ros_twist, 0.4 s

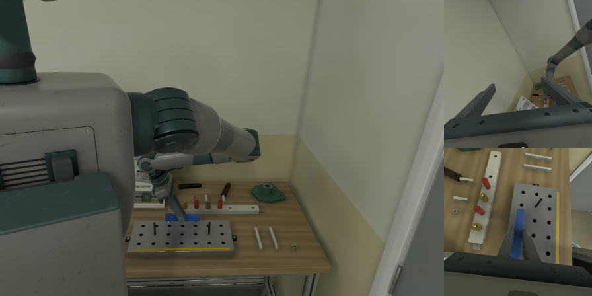R 445 -415 68, -17 -40 -90, -92 40 0, 21. L 596 49 616, 4 -100 -7, -94 -1 -35, 128. Base. Camera -497 -53 805, 80 -44 -41, -46 -89 6

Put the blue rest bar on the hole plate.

right_twist: {linear: {x: -0.002, y: 0.000, z: -0.009}, angular: {x: 0.00, y: 0.00, z: 0.00}}
right_gripper: {position: 0.000}
left_twist: {linear: {x: 0.000, y: 0.000, z: 0.000}, angular: {x: 0.00, y: 0.00, z: 0.00}}
left_gripper: {position: 0.128}
cmd_vel: {linear: {x: 0.000, y: 0.000}, angular: {z: 0.000}}
